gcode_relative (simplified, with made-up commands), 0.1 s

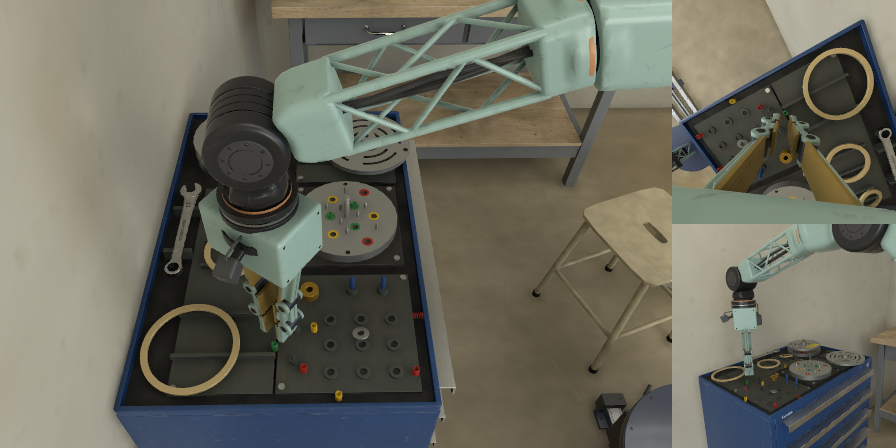R 1068 28 67, -1 1 -100, 82 -58 -1, 18. Camera 991 469 763, -1 -67 -74, -100 1 0

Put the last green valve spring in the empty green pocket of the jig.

G91 G1 X0.0 Y-0.4 Z-2.5
